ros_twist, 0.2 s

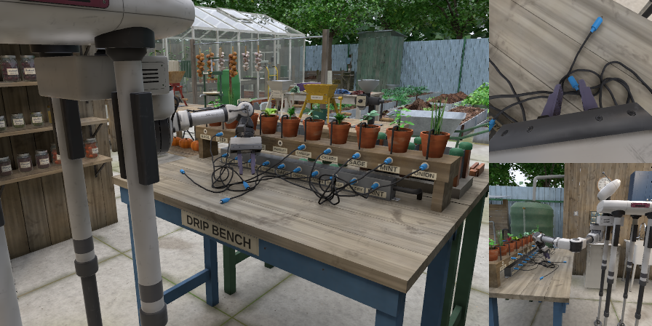R 685 79 62, -33 -35 -88, -74 67 1, 31. Base. Camera -272 -782 438, 71 65 -26, 67 -74 -1

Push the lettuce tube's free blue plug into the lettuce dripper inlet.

twist: {linear: {x: -0.046, y: -0.031, z: -0.029}, angular: {x: 0.31, y: -0.23, z: 1.03}}
gripper: {position: 0.023}
cmd_vel: {linear: {x: 0.000, y: 0.000}, angular: {z: 0.00}}
